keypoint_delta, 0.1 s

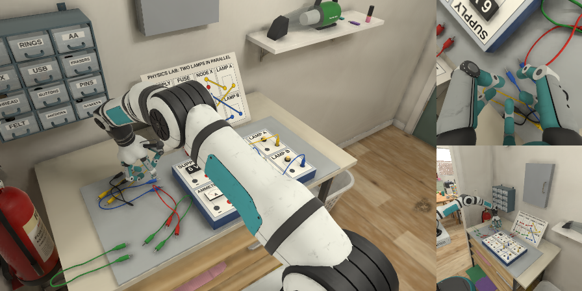R -228 742 773, 27 96 12, -86 29 -42, 36, tips 0 -26 133, 33 -11 147, 15 21 133, -15 21 133, -33 -11 147. Base. Camera 811, 1 63 77, 100 -1 0

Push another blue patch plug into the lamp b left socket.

R500521499496502500504499504t500500499i500500500m500500500r500500500l500499500 B500500500
